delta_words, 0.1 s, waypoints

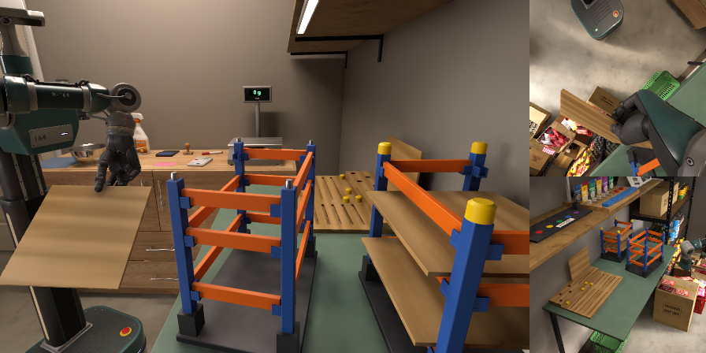R -373 224 612, -9 49 -87, 5 87 49, 0, tips 15 39 123, 23 53 125, 6 54 124, -11 43 56, -22 42 51. Base. Camera 400, -1 31 95, 100 2 0

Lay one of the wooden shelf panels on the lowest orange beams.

R right 3 down 5 near 4 tipnear 5 ccw 9t507546468i494474486m498476485r500500500l501499501 B500500500
